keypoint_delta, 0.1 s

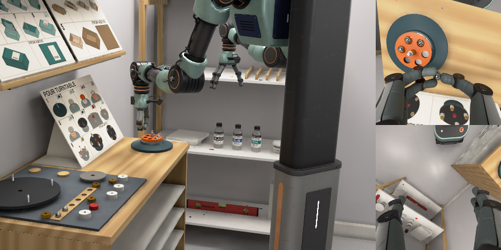R 183 369 2183, 0 100 0, -86 0 -51, 126, tips 0 -75 146, 12 74 147, -12 74 147. L -164 510 1896, 1 100 -1, -8 -1 -100, 5, tips 0 12 129, 12 -11 131, -12 -9 130. Base. Camera 595, 1 25 97, 100 -3 0

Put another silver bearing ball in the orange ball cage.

R500500500 L513498549501500506497500497t500497499i500506496m500503499 B500500500
